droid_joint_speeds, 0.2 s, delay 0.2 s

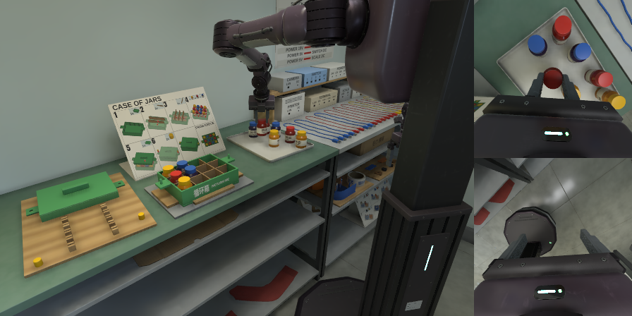R joints -32 -3 5 118 -2 -85 -4, 286 -245 804, 0 0 -100, 0 -100 0, 110. L joints 81 45 -104 80 -49 -10 -72, 612 250 913, 34 -9 -94, -25 -97 0, 37. Torso joints 827. Base. Camera -658 542 1349, 89 -12 -43, -15 -99 -4

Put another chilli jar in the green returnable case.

[0.01, 0.00, 0.00, -0.01, 0.00, 0.00, 0.00, 0.00, 0.04, 0.80, 0.00, 0.76, -0.03, -0.11, -0.12, 1.00, 0.000, 0.000, 0.000, 0.00]
